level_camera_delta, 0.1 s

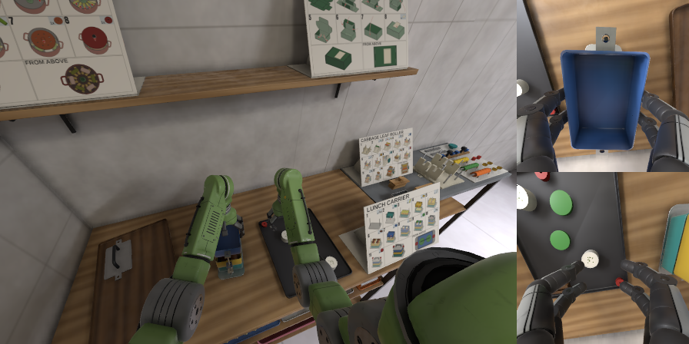R 100 694 481, 0 100 0, -99 -1 -16, 51, tips 19 -34 147, 18 33 147, -18 34 146, -18 -34 146. L -127 672 421, -1 100 0, -98 -1 -18, 94, tips 18 56 148, 18 -54 147, -18 -54 147, -18 56 147. Base. Camera 1694, 0 65 76, 100 0 0

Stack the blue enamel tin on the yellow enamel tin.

R500500500500500500500t500500500i500500500m500500500r500500500 L501503501500500500485t500478500i500537497m500537497r500460496 B500500500
